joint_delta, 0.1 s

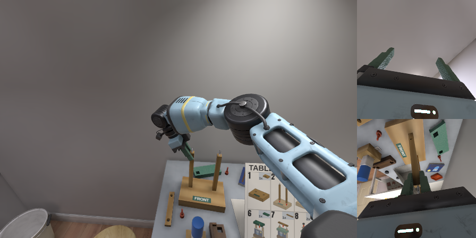R joints 112 16 -125 55 104 -101 156, 546 -285 226, -30 -44 -85, 83 -56 0, 17. L joints 113 25 -31 58 43 -59 26, 699 310 773, 99 -16 -2, 14 93 -33, 110. Torso joints 501. Base. Camera 117 -36 655, 81 -36 -46, -41 -91 0

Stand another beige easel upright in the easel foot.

R516504482519516513506483 L507500501501500497500500 T499 B500500500
